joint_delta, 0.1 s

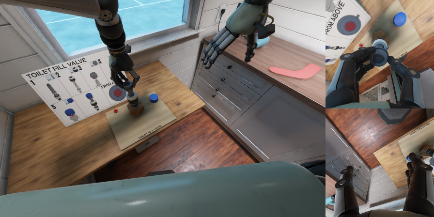R joints -19 146 41 108 -76 51 55, 461 -266 1210, 0 0 -100, 0 100 0, 126, tips 0 -75 145, 23 74 147, 0 74 147, -23 74 147. L joints 133 16 -128 98 -61 36 -124, 542 108 1065, 1 2 -100, -37 -93 -2, 40, tips 0 26 145, 23 -18 145, 0 -31 147, -23 -20 146. Torso joints 720. Camera 126 -9 1436, 57 -6 -82, -11 -99 0

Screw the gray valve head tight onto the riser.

L500500500500500500500502t500502500i500497500m500498500r500498500
